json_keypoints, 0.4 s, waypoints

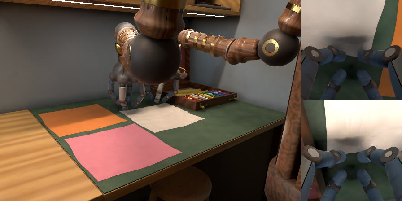R 690 -58 33, 16 17 -97, 55 81 23, 36, tips 0 -28 179, 27 0 179, 0 28 178, -28 0 179. L 661 106 33, 20 -11 -97, -79 57 -23, 37, tips 0 28 179, 28 0 179, 0 -28 179, -27 0 179. Base. Camera -223 471 324, 85 -46 -28, -47 -88 3
{"right": {"points": [671.3, -78.6, 149.6, 674.8, -81.2, 26.5, 705.5, -35.7, 39.2], "thumb": [0.0, -28.2, 179.0], "index": [27.3, 0.2, 178.6], "middle": [0.2, 27.7, 178.5], "ring": [-27.6, 0.3, 178.9]}, "left": {"points": [636.1, 118.3, 149.5, 638.5, 121.9, 26.3, 683.0, 89.3, 39.2], "thumb": [0.0, 28.2, 179.2], "index": [27.8, 0.1, 178.8], "middle": [0.1, -28.1, 178.7], "ring": [-27.5, 0.0, 178.7]}, "base": [0.0, 0.0, 0.000]}

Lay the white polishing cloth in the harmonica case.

{"right": {"points": [635.6, -77.9, 155.3, 625.3, -87.0, 31.7, 663.5, -35.2, 41.9], "thumb": [0.0, -33.7, 179.0], "index": [33.6, 0.2, 178.5], "middle": [0.2, 33.6, 178.4], "ring": [-33.4, 0.3, 178.9]}, "left": {"points": [603.3, 109.9, 155.2, 589.8, 116.0, 31.8, 641.0, 77.4, 41.3], "thumb": [0.0, 33.6, 178.6], "index": [33.2, 0.1, 178.8], "middle": [0.1, -33.3, 178.6], "ring": [-33.3, 0.0, 178.7]}, "base": [-0.2, 0.0, 0.000]}
